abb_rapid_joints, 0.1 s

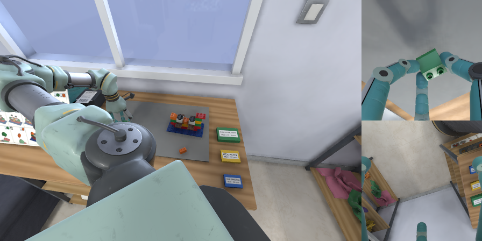R joints 113 35 -80 105 -116 136 114, 425 -153 382, 0 0 -100, 0 100 0, 142, tips 0 -82 147, 71 41 147, -71 41 147. L joints 77 123 -107 98 -106 72 -93, 71 679 61, 0 0 -100, 71 -71 0, 24, tips 0 37 149, 11 -5 147, -10 -5 148. Torso joints 335. Base. Head 59 46. Camera 64 72 611, 35 60 -72, 86 -51 0
T_ROB_R: MoveAbsJ [112.7,34.9,-79.6,104.6,-116.4,136.3,113.8], vmax, fine, tool0;
T_ROB_R: g_MoveTo 142.1;
T_ROB_R: Set_thumb [0.0,-81.8,146.7];
T_ROB_R: Set_index [70.7,40.8,146.7];
T_ROB_R: Set_middle [-70.7,40.8,146.7];
T_ROB_L: MoveAbsJ [76.6,123.4,-107.0,97.9,-105.8,71.5,-92.7], vmax, fine, tool0;
T_ROB_L: g_MoveTo 24.1;
T_ROB_L: Set_thumb [0.0,36.6,149.3];
T_ROB_L: Set_index [10.7,-5.4,147.0];
T_ROB_L: Set_middle [-10.3,-5.4,147.6];
Set_torso [335.0];
Set_base [0.0,0.0,0.0];
Set_head [59.3,46.0];

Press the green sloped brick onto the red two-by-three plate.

T_ROB_R: MoveAbsJ [112.7,34.9,-79.6,104.5,-116.4,136.3,113.8], vmax, fine, tool0;
T_ROB_R: Set_index [70.7,40.8,146.8];
T_ROB_L: MoveAbsJ [72.9,121.0,-99.8,104.5,-108.9,75.7,-95.1], vmax, fine, tool0;
T_ROB_L: g_MoveTo 9.6;
T_ROB_L: Set_thumb [0.0,18.9,144.7];
T_ROB_L: Set_index [5.9,6.9,141.7];
T_ROB_L: Set_middle [-6.4,6.9,142.8];
